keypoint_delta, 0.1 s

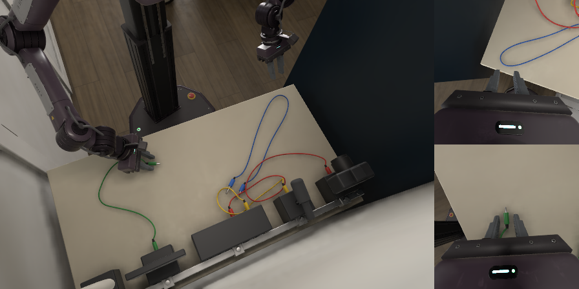R -151 957 315, 50 87 0, 0 0 -100, 30. L 278 870 632, 32 86 -39, -78 0 -63, 30. Base. Camera 975, 7 92 37, 100 -8 0

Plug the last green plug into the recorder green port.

R500500499499499471499499531 L500500500 B500500500
